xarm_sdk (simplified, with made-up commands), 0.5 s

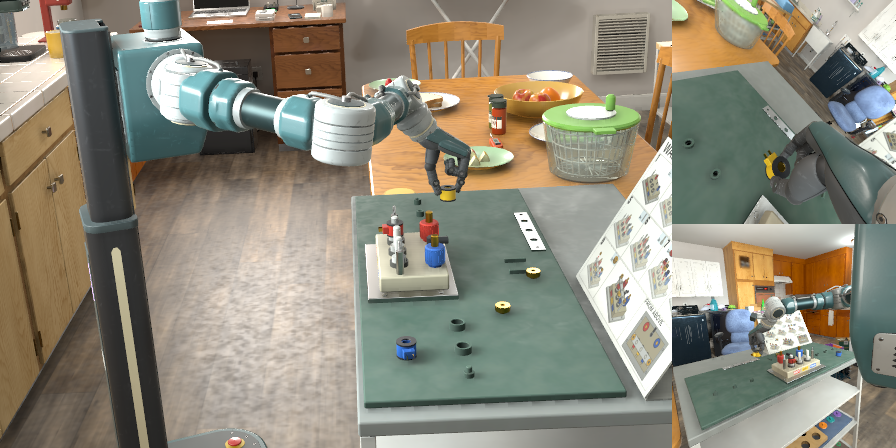R 556 -195 923, 1 0 -100, 100 -8 1, 14, tips 15 25 124, 15 65 126, 7 44 65, -10 41 58, -21 41 52. Base. Camera -217 -1800 1548, 29 88 -36, 94 -33 -5
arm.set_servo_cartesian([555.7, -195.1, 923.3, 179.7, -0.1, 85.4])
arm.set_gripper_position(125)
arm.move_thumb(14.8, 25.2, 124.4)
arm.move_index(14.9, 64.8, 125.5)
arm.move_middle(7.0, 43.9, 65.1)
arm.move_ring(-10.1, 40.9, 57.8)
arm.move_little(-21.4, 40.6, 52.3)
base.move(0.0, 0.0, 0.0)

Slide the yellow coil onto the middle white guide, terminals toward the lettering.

arm.set_servo_cartesian([491.2, -240.3, 951.1, 179.2, -0.4, 126.8])
arm.set_gripper_position(0)
arm.move_thumb(16.7, 43.8, 119.6)
arm.move_index(17.8, 47.0, 119.6)
arm.move_middle(6.0, 44.9, 63.1)
arm.move_ring(-10.0, 43.6, 55.3)
arm.move_little(-21.6, 42.1, 51.0)
base.move(-0.1, 0.0, 0.0)
